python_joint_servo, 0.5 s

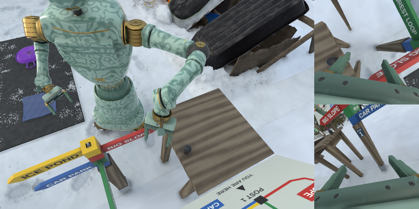R joints -37 32 4 122 -73 35 -95, 310 -215 695, 66 68 -31, 62 -73 -28, 110. L joints 110 68 -92 103 -120 86 -4, 578 365 905, 34 -9 -94, -24 -97 0, 82. Torso joints 202. Base. Camera 849 369 1565, -56 -2 -83, -5 100 1
right.servo_j([-0.653, 0.560, 0.070, 2.123, -1.270, 0.608, -1.653])
right.gripper.move(0.110)
left.servo_j([1.912, 1.194, -1.606, 1.789, -2.092, 1.509, -0.074])
left.gripper.move(0.082)
torso.move(0.202)
base.move(0.000, 0.000, 0.000)

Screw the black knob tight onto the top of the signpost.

left.servo_j([1.912, 1.192, -1.702, 1.592, -2.109, 1.619, 0.001])
left.gripper.move(0.070)
